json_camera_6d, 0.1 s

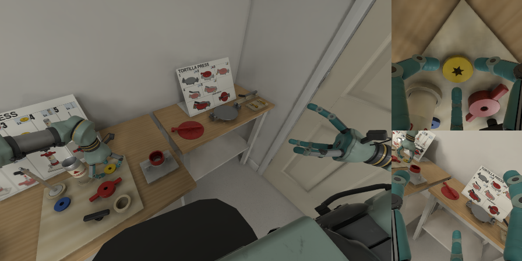R 323 8 432, -84 -32 43, 54 -55 64, 142, tips 0 -82 147, 71 41 147, -71 41 147. L -390 168 635, 0 72 69, 97 -17 18, 58, tips 0 37 138, 32 -18 138, -32 -19 138. Base. Camera 575, 0 -72 -69
{"right": {"position": [0.323, 0.008, 0.432], "rotation": [-0.036, -0.771, -0.636, 0.537, -0.552, 0.638], "gripper": 0.142, "thumb": [0.000, -0.082, 0.147], "index": [0.071, 0.041, 0.147], "middle": [-0.071, 0.041, 0.147]}, "left": {"position": [-0.390, 0.168, 0.635], "rotation": [-0.252, -0.669, 0.699, 0.968, -0.175, 0.182], "gripper": 0.058, "thumb": [0.000, 0.037, 0.138], "index": [0.032, -0.018, 0.138], "middle": [-0.032, -0.019, 0.138]}, "base": [0.000, 0.000, 0.000]}

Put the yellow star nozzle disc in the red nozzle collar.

{"right": {"position": [0.323, 0.008, 0.432], "rotation": [-0.037, -0.770, -0.637, 0.537, -0.553, 0.637], "gripper": 0.142, "thumb": [0.000, -0.082, 0.147], "index": [0.071, 0.041, 0.147], "middle": [-0.071, 0.041, 0.147]}, "left": {"position": [-0.391, 0.168, 0.636], "rotation": [-0.252, -0.669, 0.699, 0.968, -0.175, 0.182], "gripper": 0.058, "thumb": [0.000, 0.037, 0.138], "index": [0.032, -0.018, 0.138], "middle": [-0.032, -0.019, 0.138]}, "base": [0.000, 0.000, 0.000]}
